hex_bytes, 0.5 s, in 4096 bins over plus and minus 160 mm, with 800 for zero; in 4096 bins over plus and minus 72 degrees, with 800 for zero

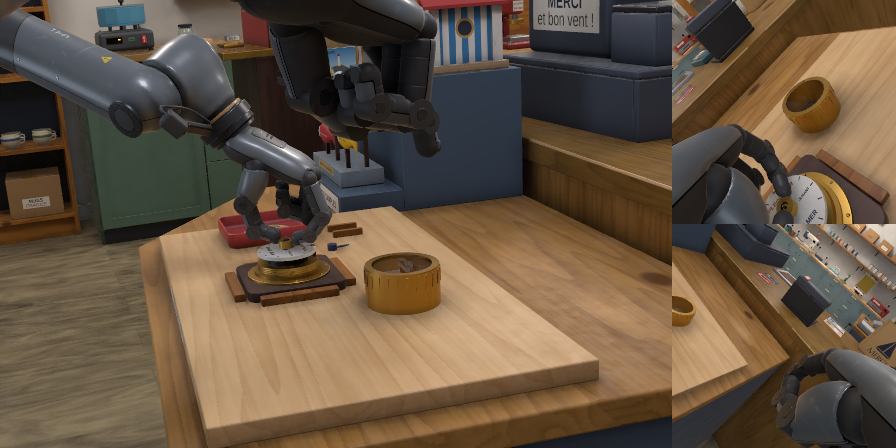R 7 110 523, 7 100 5, 81 -9 59, 0, tips 35 77 95, 30 110 120, 6 40 65, -13 38 60. L -74 289 997, -1 100 0, -100 -1 5, 4, tips 17 -32 107, 25 -59 109, 6 -44 65, -13 -42 58. Camera 1195, -2 26 96, 100 7 0

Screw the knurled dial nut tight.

801802800800800800FFF8008008008008008008008008008008008008177E48017FD7F8C6EFF08008008008008008008007F37FB7FF7F67F3
